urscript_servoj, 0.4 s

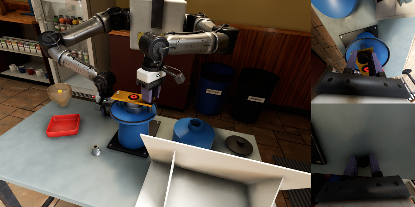R joints 70 47 -99 112 68 -74 -115, 436 -205 17, 0 0 -100, 9 -100 0, 32. L joints 91 10 -89 70 91 -91 -68, 606 6 231, 0 0 -100, 79 -61 0, 32. Torso joints 251. Camera 1156 25 552, -84 0 -54, -4 100 6
servoj([1.2230, 0.8150, -1.7229, 1.9582, 1.1840, -1.2957, -2.0128]) # right
rq_move(169) # right
servoj([1.5875, 0.1822, -1.5564, 1.2216, 1.5797, -1.5894, -1.1912]) # left
rq_move(168) # left
set_torso([0.251])

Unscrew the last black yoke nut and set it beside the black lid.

servoj([1.2319, 0.8152, -1.7305, 1.9606, 1.1883, -1.2928, -2.0103]) # right
servoj([1.5946, 0.1815, -1.5659, 1.2190, 1.5921, -1.5847, -2.0985]) # left
set_torso([0.250])
